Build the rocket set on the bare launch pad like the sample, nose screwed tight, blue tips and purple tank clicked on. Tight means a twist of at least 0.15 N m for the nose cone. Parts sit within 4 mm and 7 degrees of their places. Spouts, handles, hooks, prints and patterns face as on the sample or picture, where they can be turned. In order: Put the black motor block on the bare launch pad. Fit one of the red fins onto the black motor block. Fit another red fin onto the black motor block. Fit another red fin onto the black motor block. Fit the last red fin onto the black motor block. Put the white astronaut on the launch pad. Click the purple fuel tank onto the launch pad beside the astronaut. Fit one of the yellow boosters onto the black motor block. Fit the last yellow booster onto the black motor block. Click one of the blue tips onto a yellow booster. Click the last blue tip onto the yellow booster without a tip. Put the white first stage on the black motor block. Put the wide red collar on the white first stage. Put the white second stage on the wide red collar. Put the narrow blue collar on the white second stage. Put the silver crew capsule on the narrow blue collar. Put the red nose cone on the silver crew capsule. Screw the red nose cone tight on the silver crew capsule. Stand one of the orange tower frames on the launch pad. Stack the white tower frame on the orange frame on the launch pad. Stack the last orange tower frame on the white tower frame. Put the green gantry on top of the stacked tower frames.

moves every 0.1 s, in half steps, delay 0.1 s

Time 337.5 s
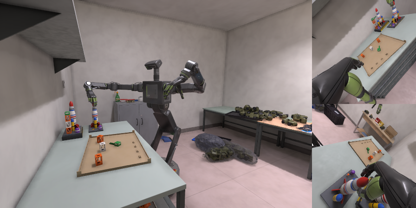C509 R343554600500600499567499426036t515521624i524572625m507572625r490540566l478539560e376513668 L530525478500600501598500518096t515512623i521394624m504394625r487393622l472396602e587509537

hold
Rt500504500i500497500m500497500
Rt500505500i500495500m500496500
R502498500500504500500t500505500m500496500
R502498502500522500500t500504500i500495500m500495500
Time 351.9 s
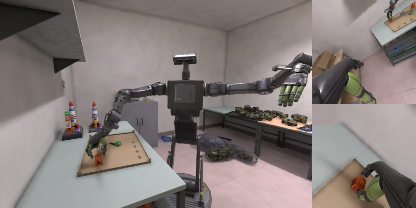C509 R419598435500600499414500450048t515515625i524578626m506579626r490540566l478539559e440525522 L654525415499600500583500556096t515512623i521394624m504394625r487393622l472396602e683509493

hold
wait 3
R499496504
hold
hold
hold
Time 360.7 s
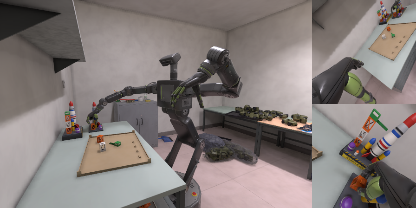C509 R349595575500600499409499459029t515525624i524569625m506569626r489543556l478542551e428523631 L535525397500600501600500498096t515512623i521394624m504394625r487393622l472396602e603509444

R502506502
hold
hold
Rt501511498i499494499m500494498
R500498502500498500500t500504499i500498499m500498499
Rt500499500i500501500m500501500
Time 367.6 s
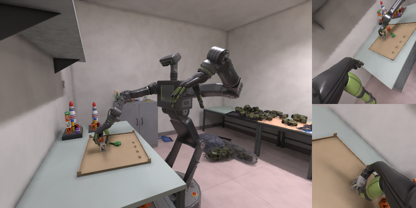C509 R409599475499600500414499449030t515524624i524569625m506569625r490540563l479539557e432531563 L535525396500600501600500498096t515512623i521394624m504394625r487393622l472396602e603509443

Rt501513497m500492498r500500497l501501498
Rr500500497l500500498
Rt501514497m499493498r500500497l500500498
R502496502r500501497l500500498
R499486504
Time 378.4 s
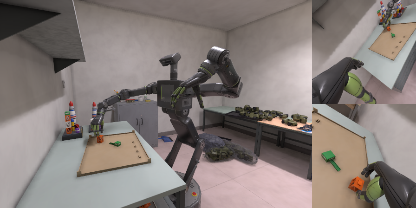C509 R391595509500600499489499401048t515516624i524579626m506579626r490540566l479539559e423530600 L535525396500600501600500498096t515512623i521394624m504394625r487393622l472396602e603509444

R500508502
hold
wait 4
R499498504
hold
hold
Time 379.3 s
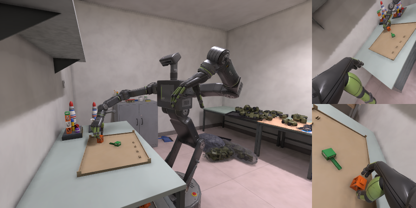C509 R391598509499600499489499401048t515516624i524579626m506579626r490540566l479539559e423531599 L535525396500600501600500498096t515512623i521394624m504394625r487393622l472396602e603509444

hold
Rt500511500i500488500m500488500
R502500502t501505499i500497499m500497499
Rt500504500i500496500m500496500
R502498502t500503500i500495500m500495500
Rt500503500i500495500m500495500
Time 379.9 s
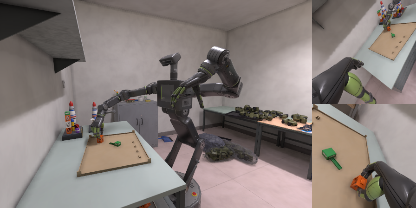C509 R391599509499600499489499401036t515522624i524573626m506573625r490540566l479539559e423531599 L535525396500600501600500498096t515512623i521394624m504394625r487393622l472396602e603509444

Rt500504500i500495500m500496500
Rt500505499i500498499m500498499
Rt501510498i499495499m500496498r500500497l500500498
Rt502515496i499493498m500494497
Rr500500497l501500497
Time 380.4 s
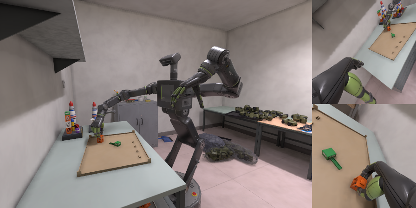C509 R391599509499600499489499401030t515524624i524569626m506569625r490540564l479540558e423531599 L535525396500600501600500498096t515512623i521394624m504394625r487393622l472396602e603509444

Rt501514497i499492498m500493498r500500497
Rr500500497l501501498
Rr500500497l500500498
hold
R501496504r500501497l500500498
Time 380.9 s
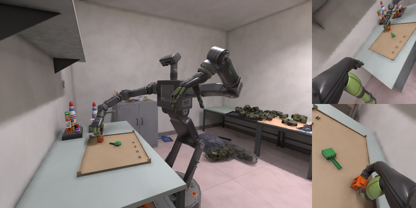C509 R391599509499600499489499401029t515524624i524568625m506568625r490540560l479540554e423531599 L535525396500600501600500498096t515512623i521394624m504394625r487393622l472396602e603509444

R499486506500502498500
R496476507500504498500
R490462518500508500500r500501498l500501499
R481454535500514500500
R466450554500522500500
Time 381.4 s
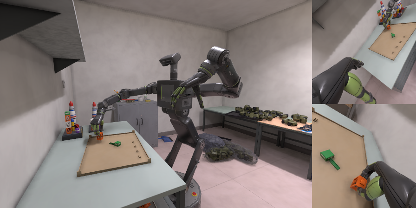C509 R389591513500600500482500402029t515524624i524568625m506568625r490542557l478541552e422527604 L535525396500600501600500498096t515512623i521394624m504394625r487393622l472396602e603509444

R457452569500528498500r499501499l500501499
R452454576498534498500e503470556
R449458579500536500500e507468557
R449458581500536500500e510476553
R449460581500536498500e511482547
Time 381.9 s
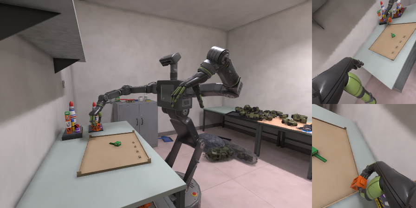C509 R377580531501600499456499410029t515524624i524568625m507568625r490542556l478542551e423521617 L535525396500600501600500498096t515512623i521394624m504394625r487393622l472396602e603509444

R449458581500536500500e511478545
R449458581500536500500
R448458583500536500500
R449458581500536500500
R449466581500536498500
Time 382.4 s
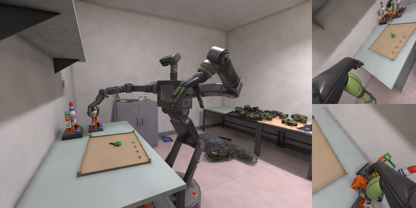C509 R363569554501600498428499431029t515524624i524568625m506568625r490542556l478542551e427516630 L535525396500600501600500498096t515512623i521394624m504394625r487393622l472396602e603509444

R449474579500534498500
R455486572500530500500
R463494560500526500500
R472502545500520500500
R482506527500512500500e500496502
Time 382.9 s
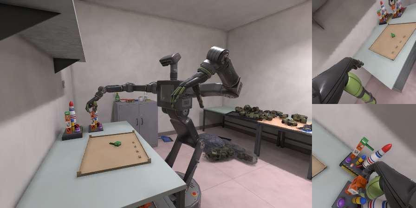C509 R351565573502600497411500455029t515524624i524568625m507568625r490542556l478542551e429515635 L535525397500600501600500498096t515512623i521394624m504394625r487393622l472396602e603509443

R493504513
R499498504502502502500
hold
R502498500500500500500
hold
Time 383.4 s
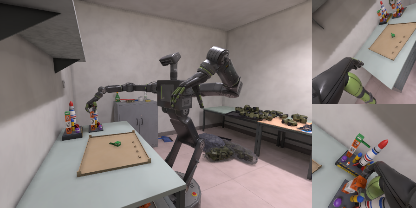C509 R349566575501600497409500459029t515524624i524568625m507568625r490542556l478542551e429514635 L535525396500600501600500498096t515512623i521394624m504394625r487393622l472396602e604508444

hold
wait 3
R504498499
hold
hold
hold
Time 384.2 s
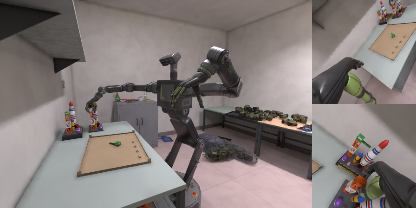C509 R349566575501600497409500458029t515524624i524568625m507568625r490542556l478542551e429514635 L535525396500600501600500498096t515512623i521394624m504394625r487393622l472396602e604508444

R500500502
R500502502
R502506502
R502508502
R502510502
R502510500
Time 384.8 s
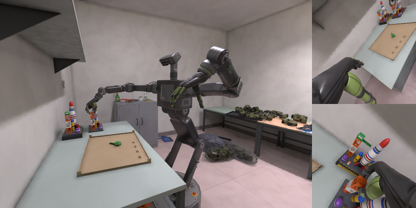C509 R349568575501600497409500458029t515524624i524568625m507568625r490542556l478542551e429515635 L535525396500600501600500498096t515512623i521394624m504394625r487393622l472396602e603508444

R502508500
R502506500
R502504502
R502502502
hold
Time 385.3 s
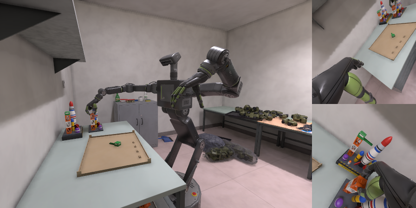C509 R349570575501600497409500458029t515524624i524568625m507568625r490542556l478542551e429515635 L535525396500600501600500498096t515512623i521394624m504394625r487393622l472396602e603508444

hold
Rt500508498i500496499m500497499
Rt500501500i500499500m500499500
Rt500498500i500502500m500502500
Rt500496500i500504500m500504500
Rt500494500i500508500m500507500r500499502l500499501
Ri500506500r500499504l501498503
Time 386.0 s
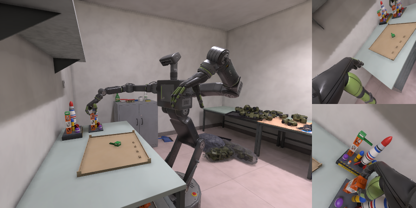C509 R349571575501600497409500458036t515521624i524572625m507572625r490542556l478542551e429515635 L535525396500600501600500498096t515512623i521394624m504394625r487393622l472396602e603508444

Rt500498500l501498506
Rr500499506l500500504
R502494500t500498500i500502500m500502500l500500502
R502486498r500499505l500500502
R507476497r500500502
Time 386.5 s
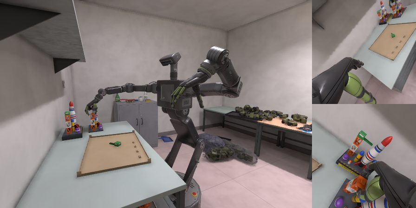C509 R349570575501600497409500458045t515517624i524577625m507577625r490540563l478540556e429515635 L535525397500600501600500498096t515512623i521394624m504394625r487393622l472396602e603508444

R517470487500496498500r500500502
R530468473500492500500l501500501
R546478456500488500500
R558492445500486500500
R566508438500484500500l500499501e499496496 Le498502500
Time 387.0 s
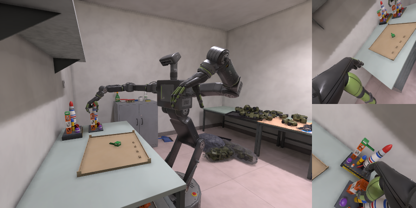C509 R357564567502600498412500452048t515515624i524578625m507578625r490540566l479540559e429514636 L535525397500600501600500498096t515512623i521394624m504394625r487393622l472396602e604508444

R571522435500482500500e496498491
R571528431500482500500
R571530433500482500500
R571530435500482500500
R571532433500480500500
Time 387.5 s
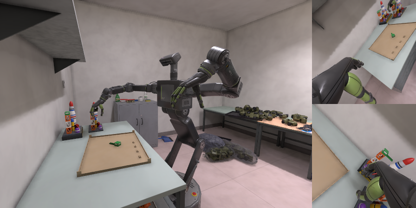C509 R376571548501600499421500438048t515515624i524578625m507578625r490540566l478539559e427515631 L535525396500600501600500498096t515512623i521394624m504394625r487393622l472396602e603509443

R571532433500482500500e485508462
R571530435498482500500e486508458
R571530435498482502500e488510461
R571532433500482502500
R571532433500482500500
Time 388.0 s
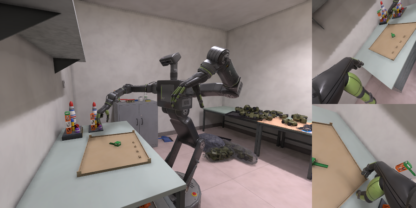C509 R393579531501600499432500426048t515515624i524578625m507578625r490540566l478539559e424517623 L535525396500600501600500498096t515512623i521394624m504394625r487393622l472396602e603509443

R571530435500482500500
R571530435500482500500
R571532435500482500500e494520438
R569530434498482502500e497518434
R568530436498482502500e501520435
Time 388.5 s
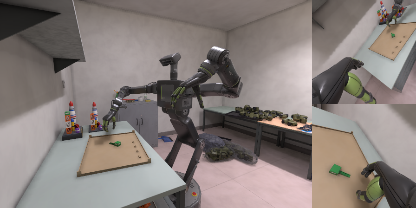C509 R412589511501600500446500416048t515515624i524578625m507578625r490540566l478539559e422523607 L535525396500600501600500498096t515512623i521394624m504394625r487393622l472396602e603509444

R563526443500484500500e504522440
R552522454500486500500e507520446
R535516466498490500500e506514462
R522508480498494500500e504504472
R512504492e502506488
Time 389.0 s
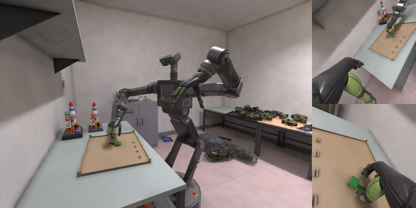C509 R427596496500600499458500409048t515515624i524578625m507578625r490540566l478539559e423528591 L535525396500600501600500498096t515512623i521394624m504394625r487393622l472396602e603509444

Re501502494
hold
hold
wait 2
R499498504
R499498506
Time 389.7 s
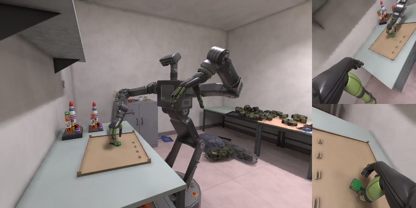C509 R429597494500600499459499409048t515515624i524578625m507578625r490540566l478539559e423528590 L535525396500600501600500498096t515512623i521394624m504394625r487393622l472396602e603509444

hold
hold
hold
R502502502
R502510502
R500522502
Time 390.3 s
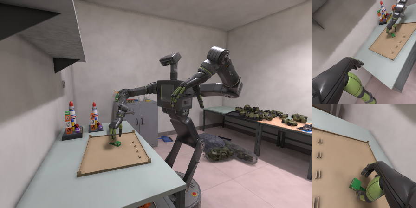C509 R429597495500600499459499409048t515515624i524578625m507578625r490540566l478539559e423529590 L535525396500600501600500498096t515512623i521394624m504394625r487393622l472396602e603509444

R500530502
R502532502
R502530502
R502520502
R500510502
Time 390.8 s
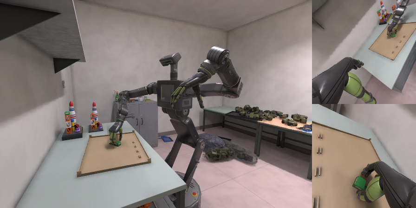C509 R429605495500600499459500409048t515515624i524578625m507578625r490540566l478539559e424533589 L535525396500600501600500498096t515512623i521394624m504394625r487393622l472396602e603509444

hold
hold
hold
Rt500505500i500495500m500495500
R502498502500498502500
Rt500505500i500495500m500495500
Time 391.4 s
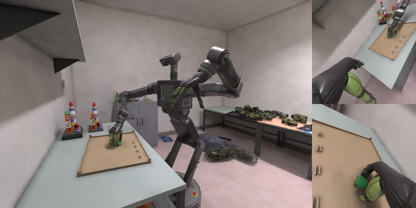C509 R428606495500600499460499409043t515518624i524575625m507575625r490540566l478539559e424534589 L535525396500600501600500498096t515512623i521394624m504394625r487393622l472396602e603509444

R501498504500500500500t500504500i500495500m500495500
Rt500504500i500495500m500495500
R500498502t500504500i500495500m500495500
Rt500501500i500495500m500495500
Rt500504499i499498499m500498499
Rt501513497i499495498m499496498r500500498l501501498
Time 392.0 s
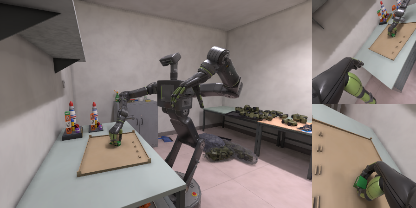C509 R429606495499600499460499408031t515521625i524568626m507568626r490540566l478539559e424534589 L535525396500600501600500498096t515512623i521394624m504394625r487393622l472396602e603509444

Rt502522495i499492498m499493497r500500497
Rt502522494i499490498m499491497r500500497l501501497
Ri499489497m500490496r500500497
Rt502521494m500489496r500500497l500500498
Rr500500497l500500498
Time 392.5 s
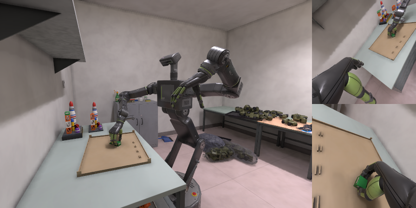C509 R429607495499600499460499408029t515524624i524568625m506568625r490540563l479540556e424534589 L535525396500600501600500498096t515512623i521394624m504394625r487393622l472396602e603509444

R499496504r500500497l500500498
R499486504
R494474507500502500500r500501497l500501498
R484460517500504500500
R471450531500506500500
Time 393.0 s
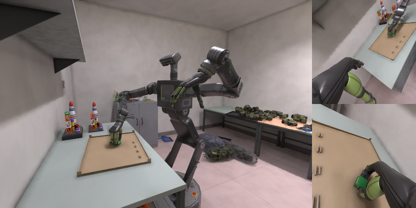C509 R428604495500600499459499409029t515524624i524568625m507568625r490540559l478540553e424533590 L535525396500600501600500498096t515512623i521394624m504394625r487393622l472396602e603509444

R458446545500512500500r500501499l500501498e489462545
R446446556500514500500e491460555
R438448565500516500500e495466564
R433452568500518500500r499501499e499468565
R431454570500518500500
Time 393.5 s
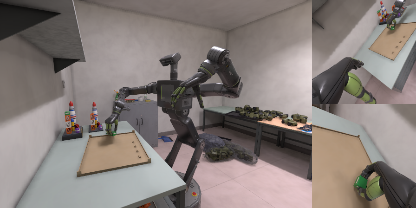C509 R416590508499600499449499414029t515524624i524568625m507568625r490542557l478542551e422524604 L535525396500600501600500498096t515512623i521394624m504394625r487393622l472396602e603509444

R431454570500518500500
R433452570500518500500
R433452570500518500500
R431452570500518500500
R431452570500518500500e512478543
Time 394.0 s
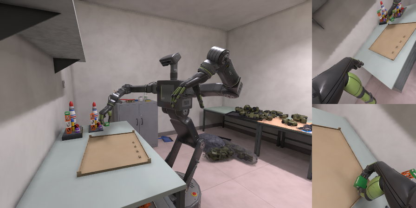C509 R395576529499600499434499425029t515524624i524568625m507568625r489542556l478542551e425516624 L535525396500600501600500498096t515512623i521394624m504394625r487393622l472396602e603509443

R433454570500518500500
R433454570500518500500
R431454570502518500500
R431454570502518500500
R431458570500518500500
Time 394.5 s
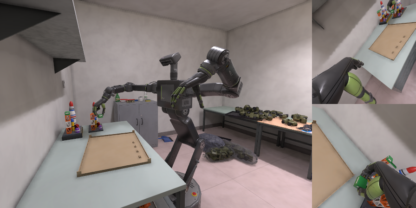C509 R376563548499600499422499438028t515524624i524568625m507568625r489542556l478542551e428513634 L535525396500600501600500498096t515512623i521394624m504394625r487393622l472396602e603508444

R430462571500518500500
R430476571500518500500e506490509
R431490570500518500500
R438504565500516502500
R448514555500514502500
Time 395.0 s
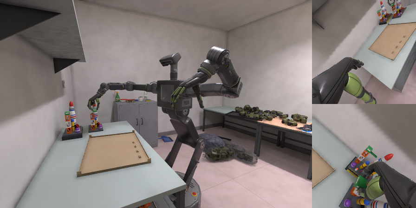C509 R357557567500600499412499452028t515524624i524568625m507568625r489542556l478542551e430512636 L535525396500600501600500498096t515512623i521394624m504394625r487393622l472396602e603509443

R461514539500510500500
R477510524500506500500
R492502511
hold
R502498500
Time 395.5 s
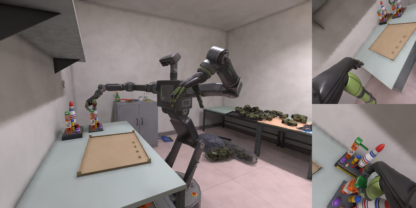C509 R349560575500600498409499458028t515524624i524568625m507568625r489542556l478542551e429513635 L535525397500600501600500498096t515512623i521394624m504394625r487393622l472396602e603509443

hold
hold
R502502500500502500500
R502506500
R502508500
R502508500502500500500
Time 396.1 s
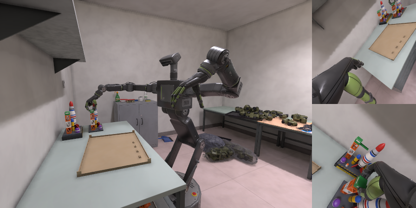C509 R349562575500600498409499458028t515524624i524568625m507568625r489542556l478542551e429513635 L535525396500600501600500498096t515512623i521394624m504394625r487393622l472396602e603509443

R502508502
R502508502
R502508502
R502506502
R502504502
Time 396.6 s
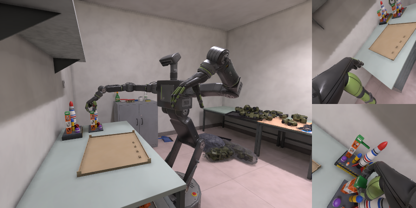C509 R349564575500600499409499458028t515524624i524568625m507568625r489542556l478542551e429514635 L535525396500600501600500498096t515512623i521394624m504394625r487393622l472396602e603509443

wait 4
R502498500
hold
hold
R502498500t501518495i498491498m500491497r500501500
Rt500508498i499496499m500496499
Rt500499500i500501500m500501500r500499500
Rt500497500i501503500m500503500r500499500
Rt500496500i501505500m500505500
Rt500494500i500507500m500507500r500500503l500499503
